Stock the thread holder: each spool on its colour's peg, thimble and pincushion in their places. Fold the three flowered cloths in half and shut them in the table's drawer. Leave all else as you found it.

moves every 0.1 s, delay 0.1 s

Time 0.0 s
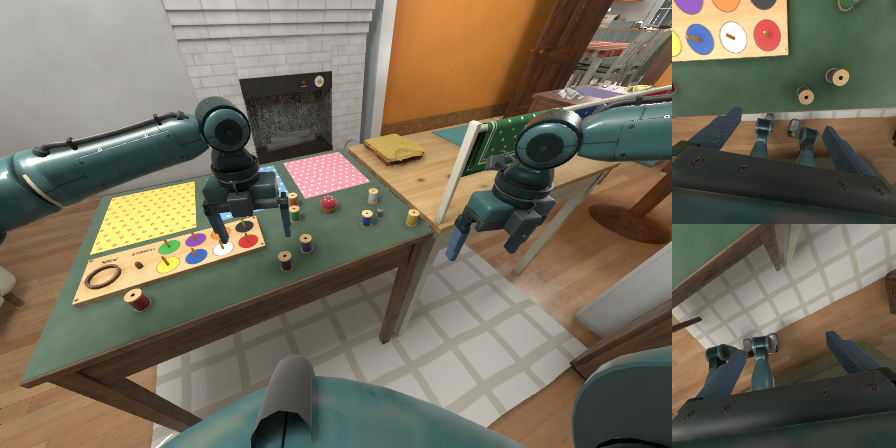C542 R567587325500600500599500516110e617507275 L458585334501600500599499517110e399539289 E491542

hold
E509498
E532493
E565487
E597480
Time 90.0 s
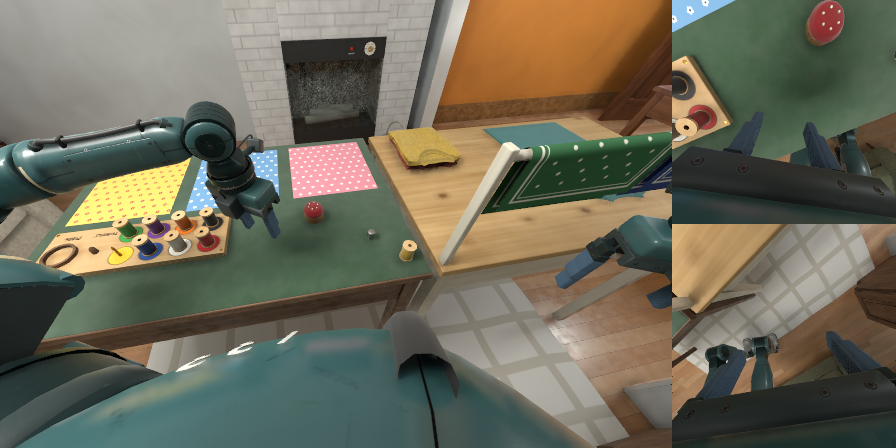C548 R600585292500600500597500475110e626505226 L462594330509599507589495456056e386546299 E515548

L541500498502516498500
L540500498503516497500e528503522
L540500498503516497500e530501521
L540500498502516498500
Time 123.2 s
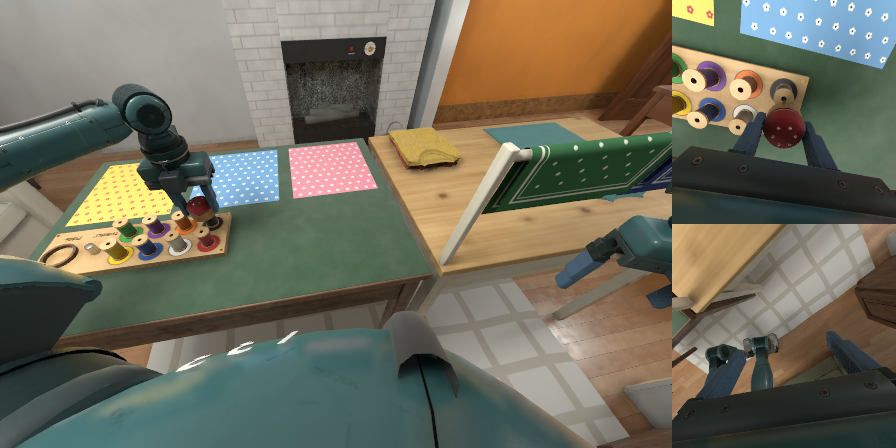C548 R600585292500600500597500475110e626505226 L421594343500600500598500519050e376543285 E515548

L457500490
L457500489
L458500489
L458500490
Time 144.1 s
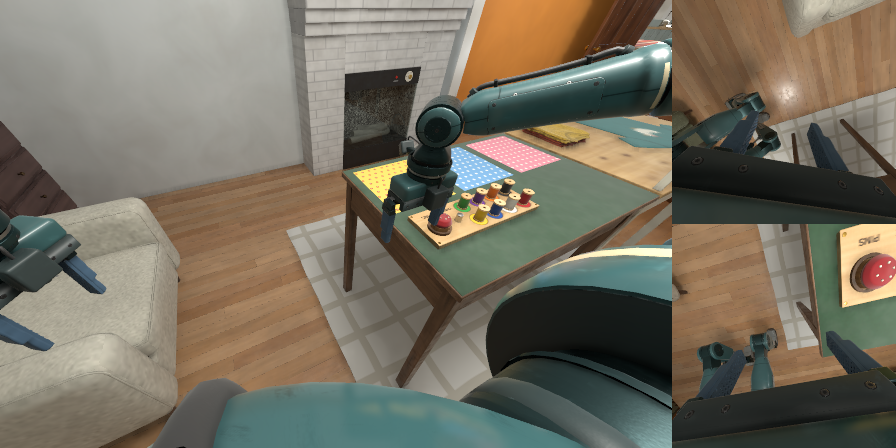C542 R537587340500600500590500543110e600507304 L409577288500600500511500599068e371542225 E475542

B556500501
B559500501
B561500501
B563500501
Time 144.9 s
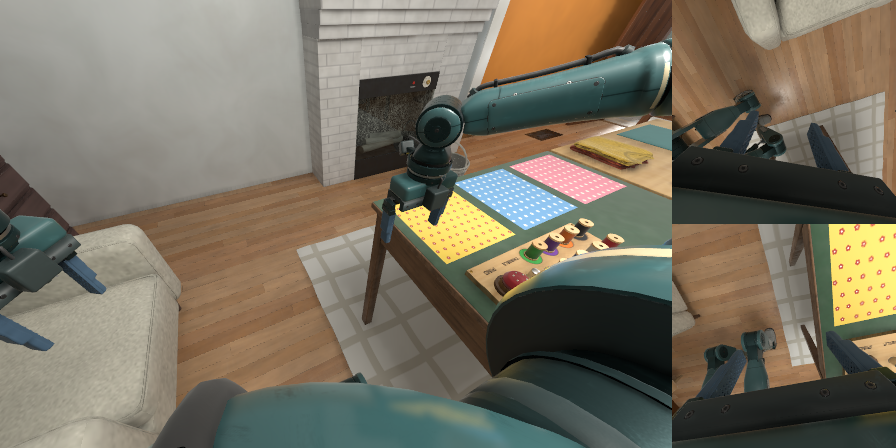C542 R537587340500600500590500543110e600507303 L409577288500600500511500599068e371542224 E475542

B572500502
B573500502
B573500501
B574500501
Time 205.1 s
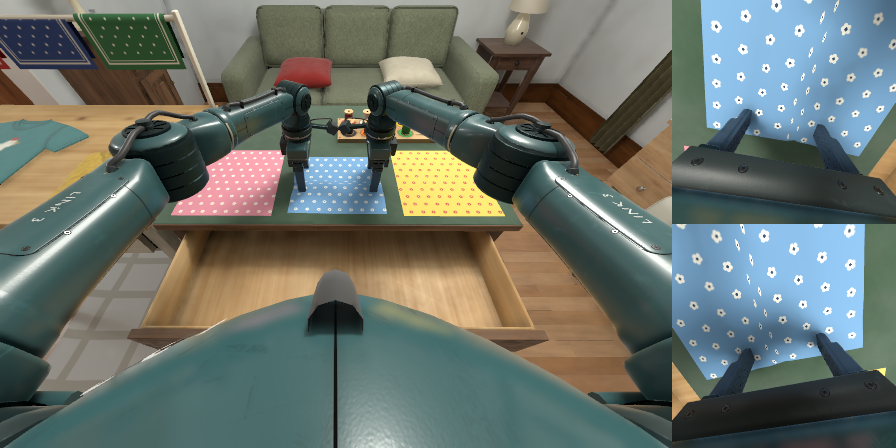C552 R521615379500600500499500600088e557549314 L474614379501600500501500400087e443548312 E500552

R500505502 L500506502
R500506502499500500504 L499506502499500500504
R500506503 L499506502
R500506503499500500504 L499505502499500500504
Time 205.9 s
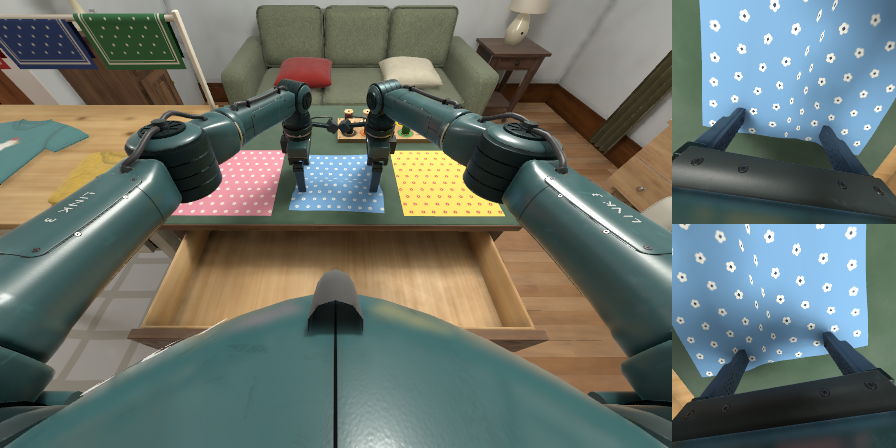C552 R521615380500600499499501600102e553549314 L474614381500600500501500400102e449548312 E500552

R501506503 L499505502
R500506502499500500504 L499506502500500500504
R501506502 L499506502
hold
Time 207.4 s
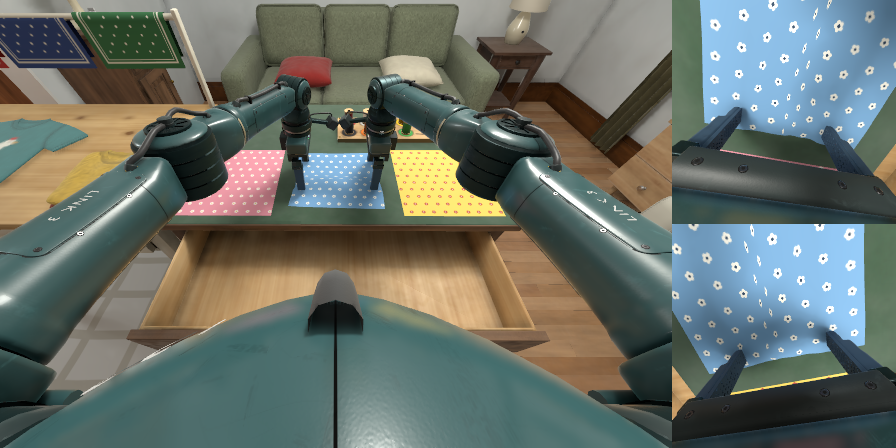C552 R521613381500600499499501600110e551548313 L474612382500600499501499400110e449547311 E500552

R500492500 L500492500
R500494500 L500494500
R500496500 L500496500
hold
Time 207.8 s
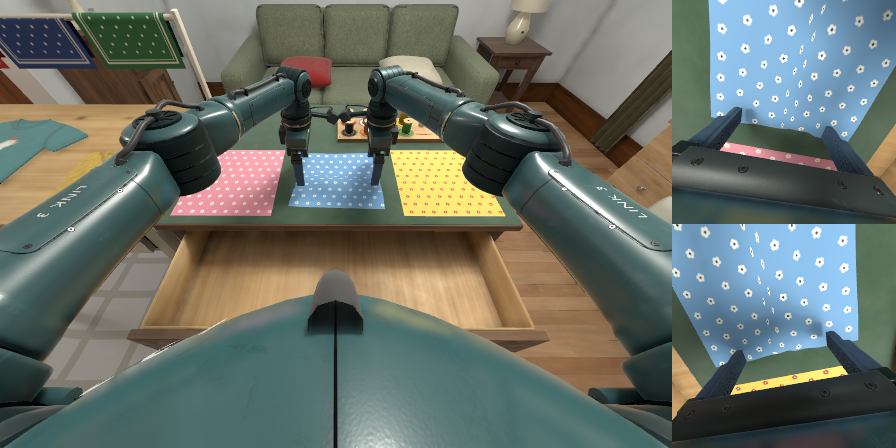C552 R521609381500600499499501600110e552546313 L474608382500600500501500400110e448545312 E500552

hold
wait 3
R500501499
L500501499
hold
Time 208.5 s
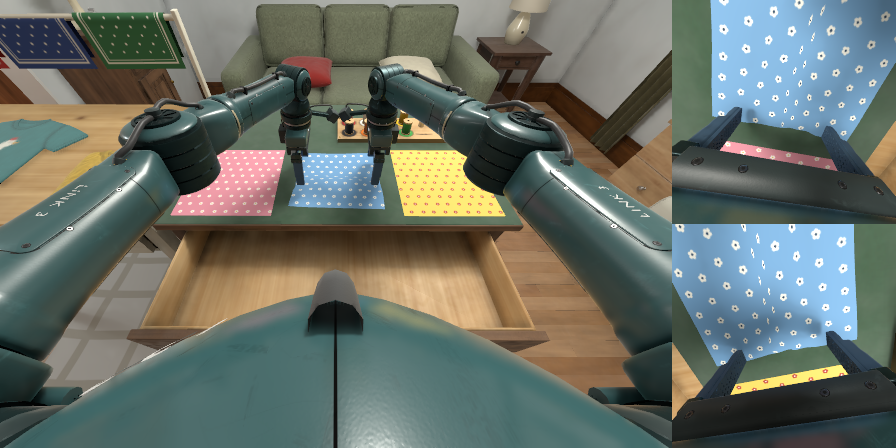C552 R521609381500600499499501600110e552546313 L474608382500600499501499400110e448545312 E500552

hold
hold
R499500498 L501500498
R498500494500500500496 L502500496500500500496
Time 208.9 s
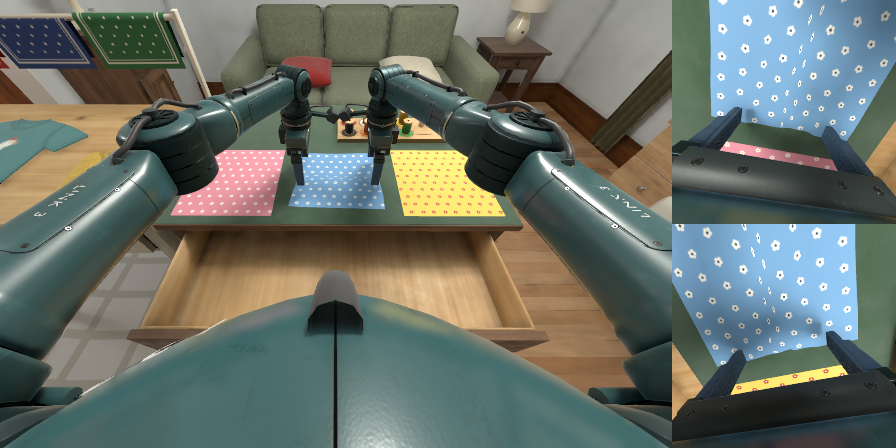C552 R521609381500600499499501600110e553546313 L474608381500600499501499400110e447545312 E500552

R497501490 L502501492
R496501487 L504501487
R495501483 L505501483
R495501481500500500496 L505501482500500499495
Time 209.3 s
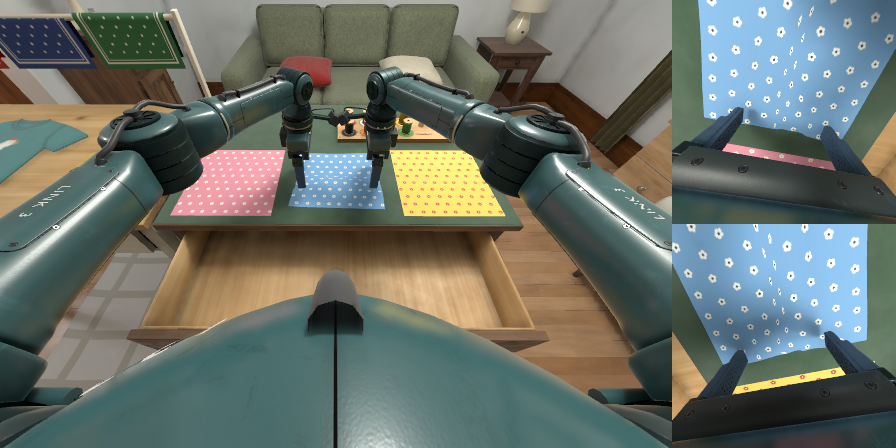C552 R520609377500600499499501600106e559547313 L475608378499600500501500400106e441546312 E500552

R494502480 L505501481
R494502479 L505501481
R494501480e514499498 L506501482e487498499
R494501481 L506501482
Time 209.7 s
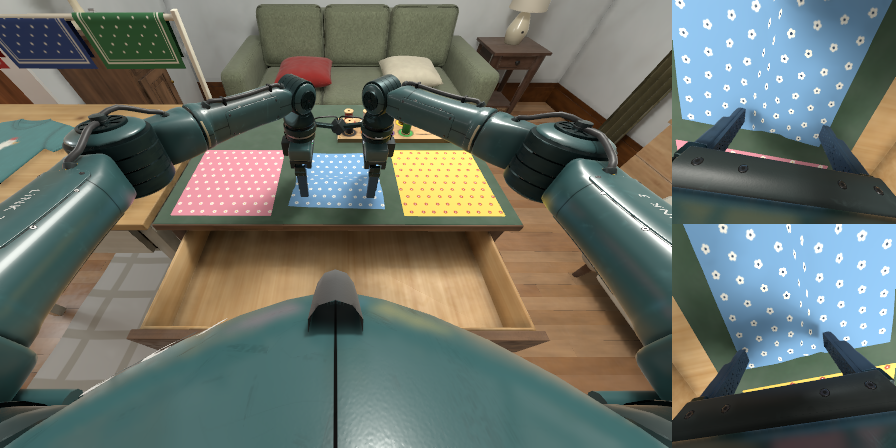C552 R518610368500600500499500600102e568549312 L478608370500600500501500400101e431547311 E500552

R495502483 L505502485
R496504486499500500497 L503504489
R497505491 L502505493
R498506495500500500500 L501506496
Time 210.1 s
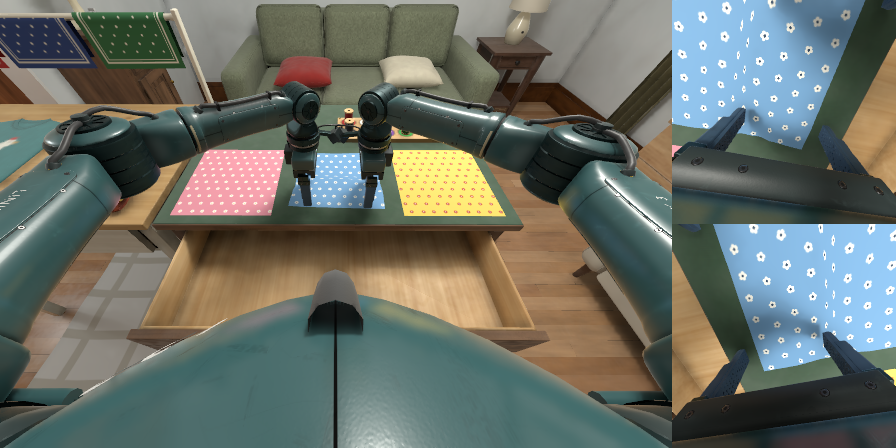C552 R515610361500600500499500600099e572549311 L480609363500600500501500400101e427546310 E500552

R500507499 L500506499
R500507500 L500506500
R500505500 L500505500
L500503500
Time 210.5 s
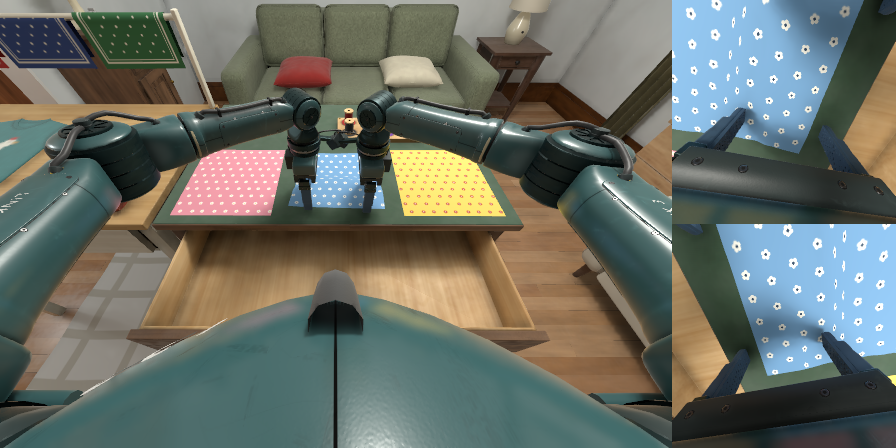C552 R515613360500600500499500600099e573550311 L480612362500600500501500400101e427548310 E500552

R500501500 L500501500
hold
hold
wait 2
R500501500 L500502500
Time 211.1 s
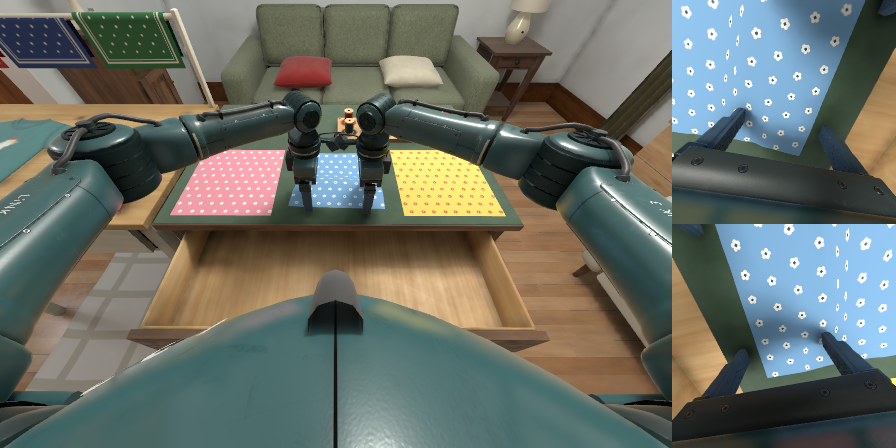C552 R515614360500600500499500600099e573550311 L480612362500600500501500400101e427548310 E500552

R500503500 L500503500
R500503500 L500503500
R500503500 L500502500
R500503500 L500503500
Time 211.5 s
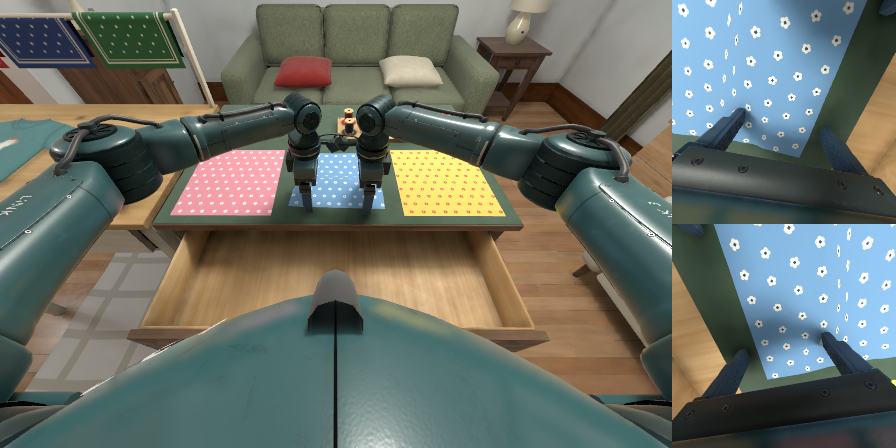C552 R515615360500600500499500600099e573551311 L480613362500600500501500400101e427549310 E500552

R500503500
L500503500
hold
hold
R500504500499500500497 L500503500499500500495
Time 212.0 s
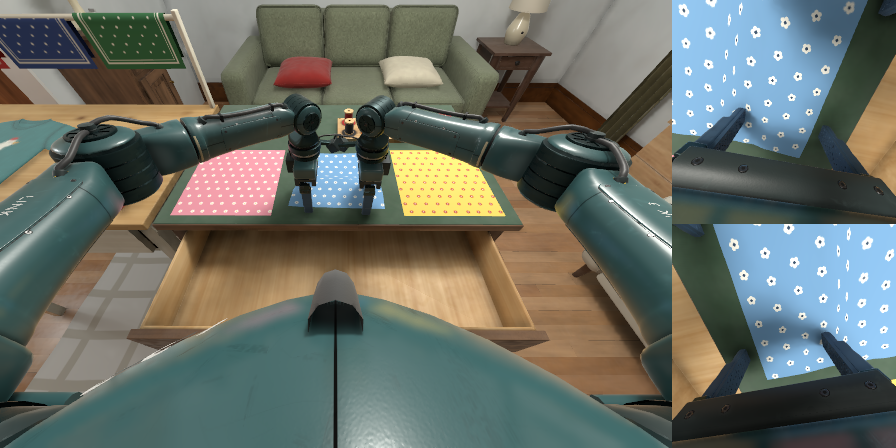C552 R515615360500600500499500600099e573551311 L480613363500600501501501400101e427549310 E500552

R500503500
hold
hold
R500503499499500500496 L500504499499500500496
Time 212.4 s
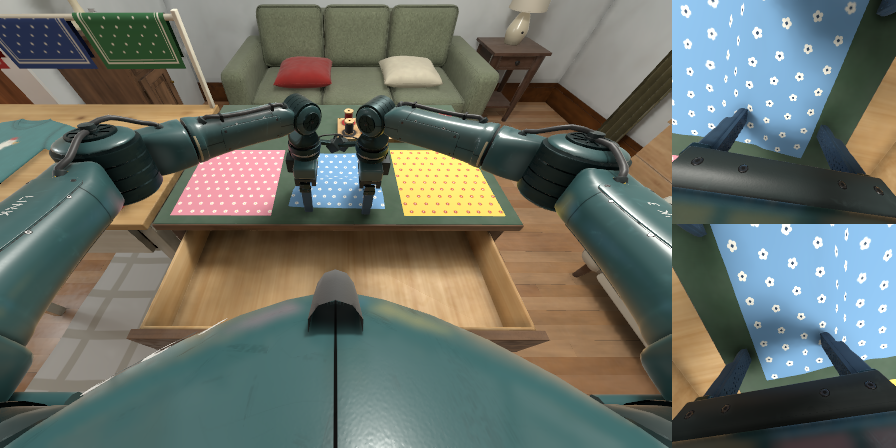C552 R515615360500600501499499600096e572551311 L480613363500600501501501400096e427549310 E500552

L500503499
R501503499499500500496 L500503499499500500496
hold
R501504499498500500496 L500503499499500500495
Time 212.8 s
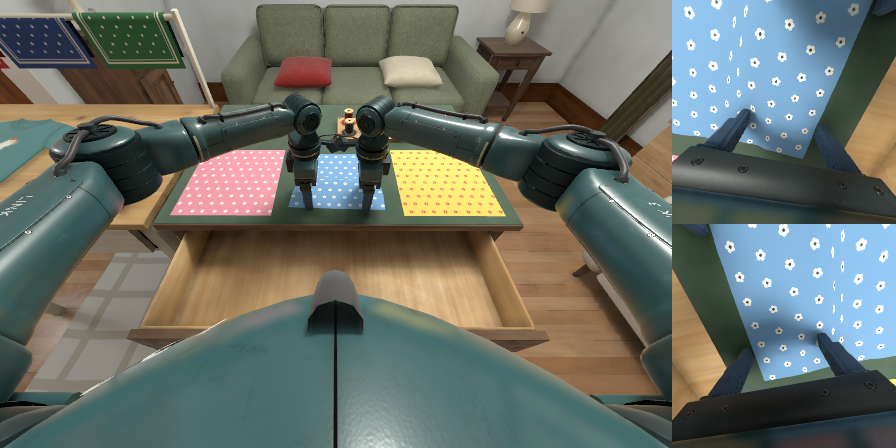C552 R515615360500600501499499600088e573551311 L480613363500600501501501400089e427549310 E500552

hold
R500503498499500500497
hold
R501503499498500500497 L500504499499500500496
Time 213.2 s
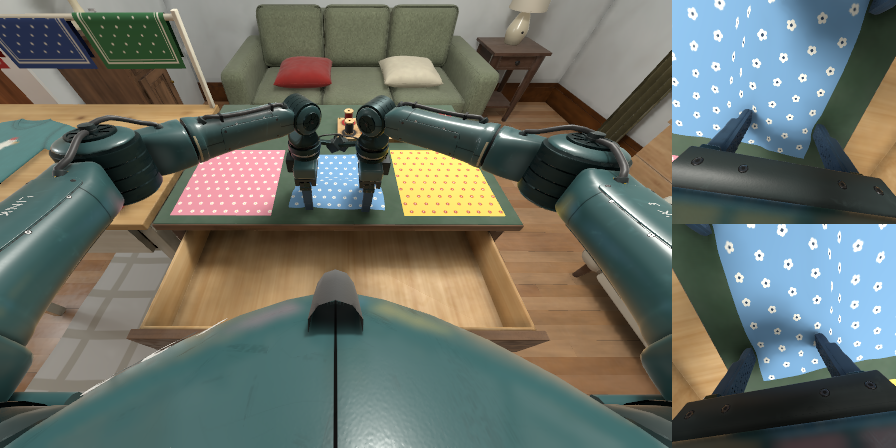C552 R515615360500600501499499600081e573551311 L480613363500600501501501400084e427549310 E500552

R501504499
L500503499
hold
R501503499499500499497 L500503499499500500495
hold
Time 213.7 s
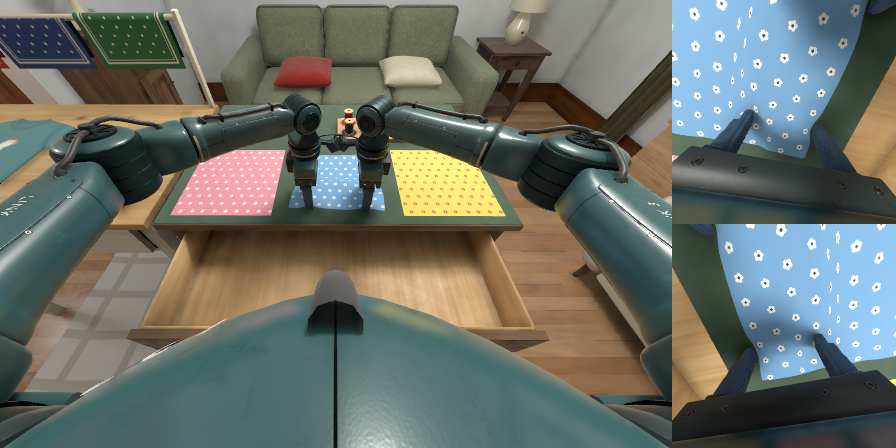C552 R515615360499600501499499600079e573551311 L480613363501600501501501400080e427549310 E500552

R500503498
hold
R500504498498500500495 L499504499498500500496
hold
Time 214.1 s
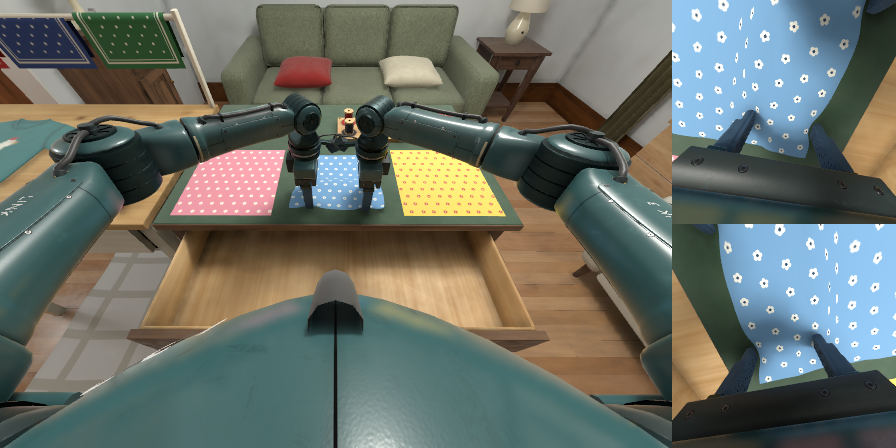C552 R515615360500600501499499600076e572551311 L480613363501600501501501400076e427549310 E500552

L500503498
L500504498499500501500
hold
hold
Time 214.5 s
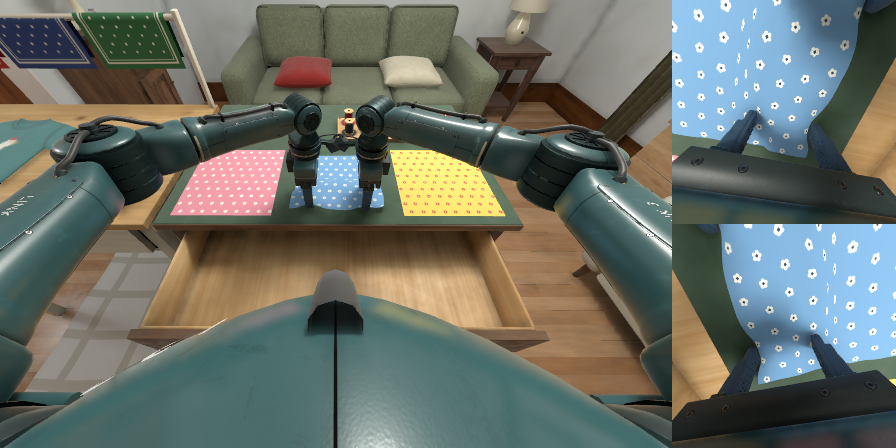C552 R515615360500600501499499600072e572551311 L480613363500600501501501400072e427549310 E500552

R501503498 L499503499498500500500
R501503499497500500500 L499503499497500500500
R500503499496500500496 L500503498496500500496
R500503499496500500500 L500503498496500500500
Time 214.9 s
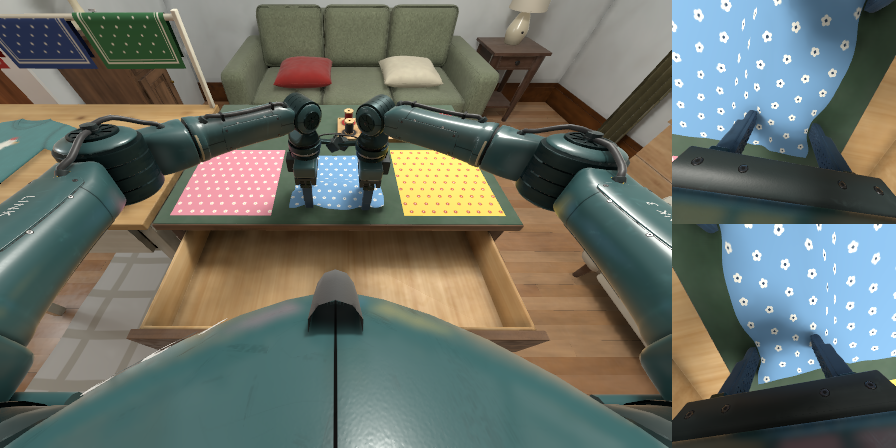C552 R515615360500600499499501600071e572551311 L480613363500600500501500400072e427549310 E500552

R500503499496500500492 L499503499496500500490
L500503498496500501500
R500503498497500500496 L500504498497500501497
hold
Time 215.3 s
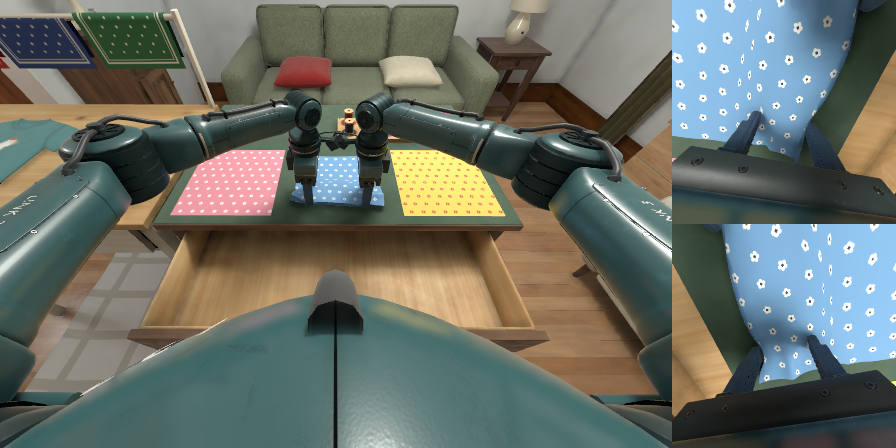C552 R515614361500600497499503600060e571551311 L480613363500600496501496400060e429549311 E500552

L499504498
hold
hold
hold
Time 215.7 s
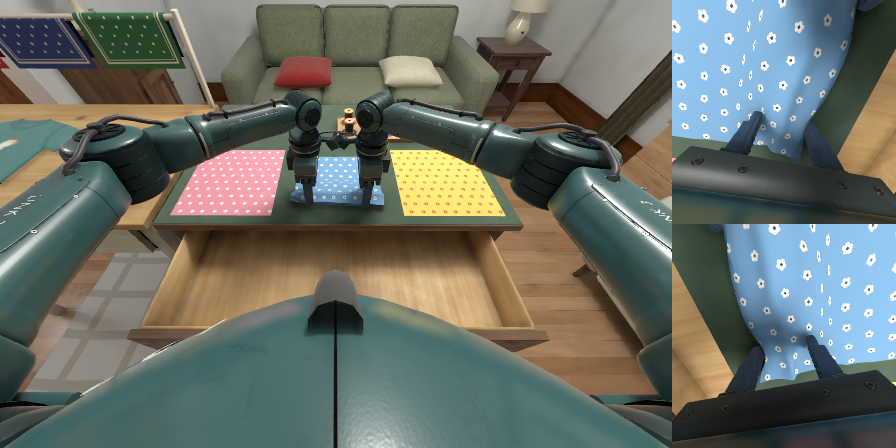C552 R515614361500600496499504600060e570551312 L480613363500600496501496400060e429549311 E500552

hold
hold
R501504498498500500496 L499503498498500500496
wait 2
L500504499
R500503498498500500496 L500504499499500500496
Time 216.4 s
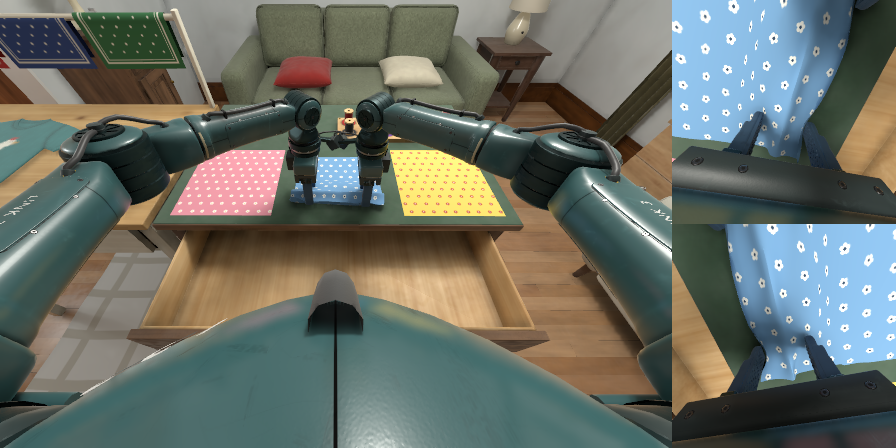C552 R515614361500600496499504600056e570551312 L480613363501600496501496400056e429549311 E500552

hold
R500504498
hold
R500503498499500500495 L500504498498500501495
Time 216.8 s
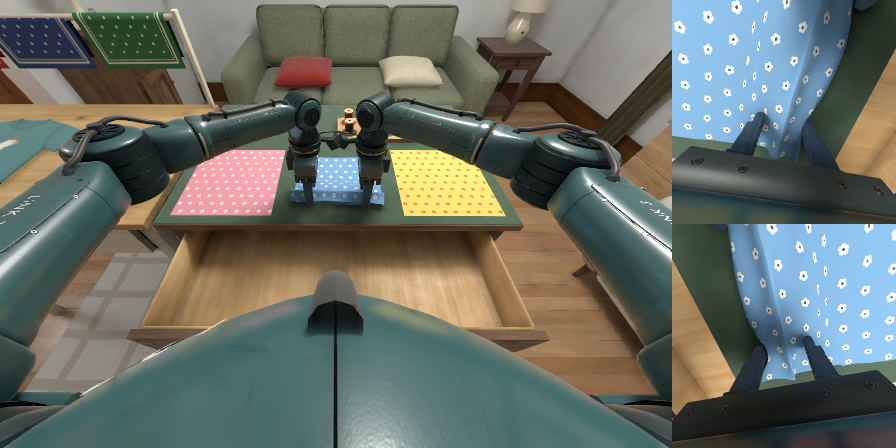C552 R515614361500600495499505600052e570551312 L480613363501600496501496400053e429549311 E500552

hold
hold
R500504498
R500504498498500500496 L500503498498500500496
hold
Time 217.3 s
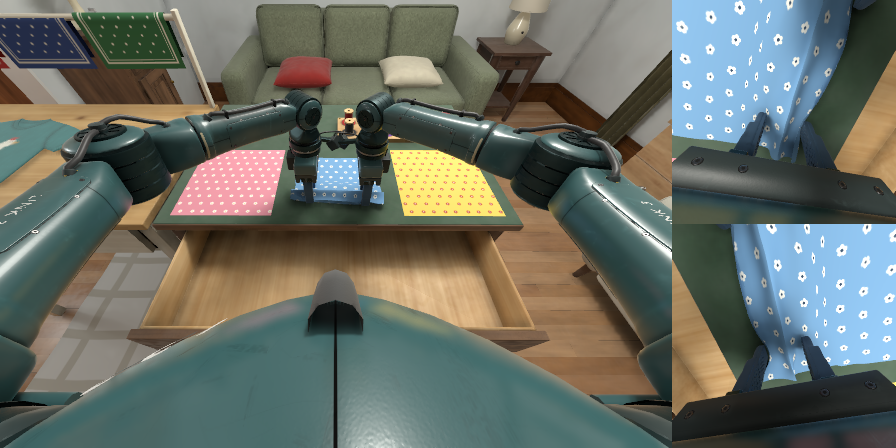C552 R515614360500600496499504600048e570551311 L480613363500600496502496400048e430549311 E500552

R501503498
L499504498
R500503499499500500496 L499504498499501500496
R500504499
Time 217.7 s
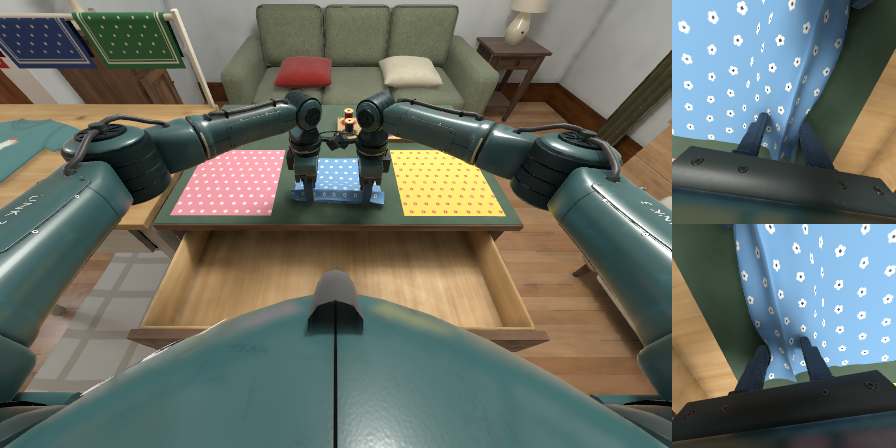C552 R515614360500600495499505600040e570551311 L480613363500600496502496400041e430549311 E500552

L500503498
hold
R500503499499500500496 L500504499499500500495
hold
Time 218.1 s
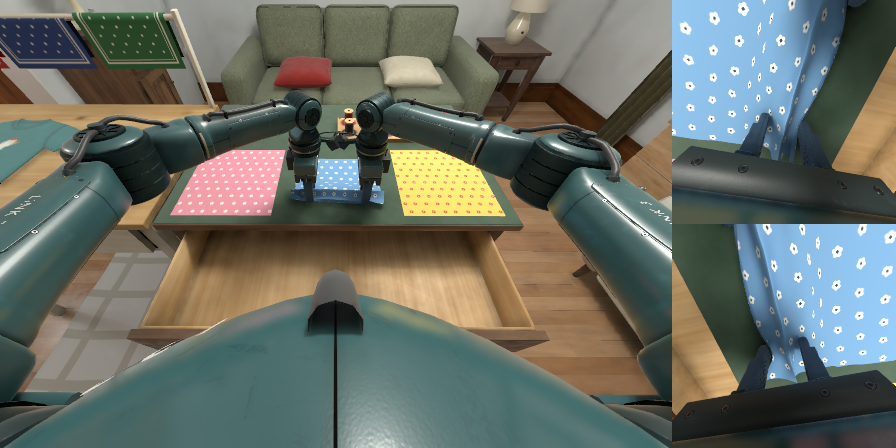C552 R515614360500600496499504600036e570551312 L480613363500600496501496400037e429549311 E500552

hold
R500504498
L500503498
R500503498499500500497
R500503498499500500505 L500503499498500500496
R501504499 L500504499499500500500
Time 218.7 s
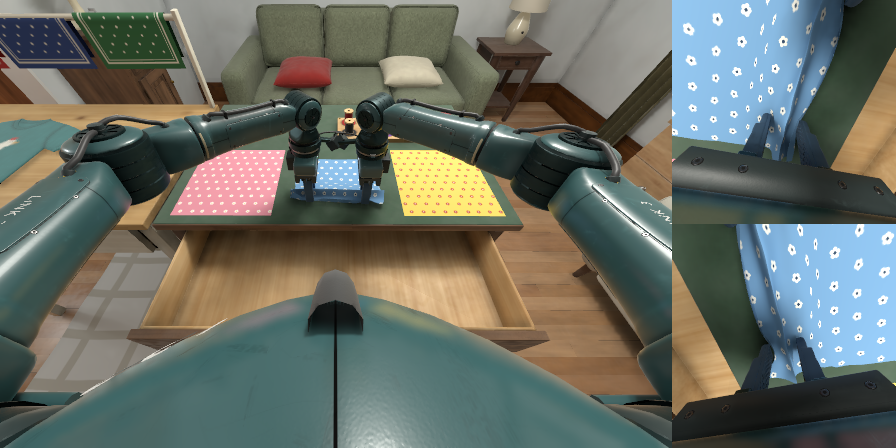C552 R515615360500600496499504600034e570551311 L480613363500600496501496400036e429549311 E500552

R501504499499500500496 L500504499500500500494
R501503499
R501503499500500500496 L499503498499500500496
L499503498500500500500
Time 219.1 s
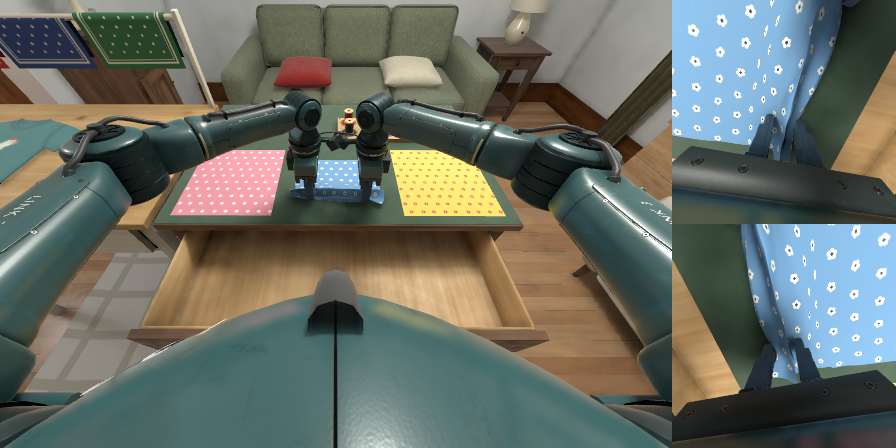C552 R515615360500600496499504600028e571551311 L480613363501600497501497400028e429549311 E500552

R500504499500500499495 L500504499500500501496
hold
R500503499500500500496 L500503499500500500496
hold
